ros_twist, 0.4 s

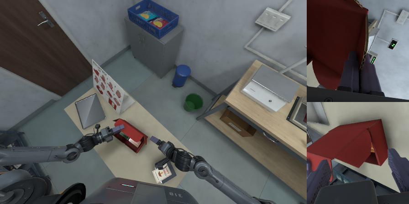R 209 -14 213, 27 62 -73, -45 -59 -67, 94. L 273 226 223, 59 -74 -33, 33 -15 93, 7. Base. Head 9 69. Camera 215 8 916, 36 5 -93, 15 -99 0

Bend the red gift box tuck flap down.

right_twist: {linear: {x: 0.000, y: 0.000, z: 0.000}, angular: {x: 0.00, y: 0.00, z: 0.00}}
right_gripper: {position: 0.094}
left_twist: {linear: {x: -0.004, y: 0.001, z: -0.026}, angular: {x: -0.30, y: -0.66, z: 0.00}}
left_gripper: {position: 0.007}
cmd_vel: {linear: {x: 0.000, y: 0.000}, angular: {z: 0.000}}
head: {pan: 0.00, tilt: 0.00}
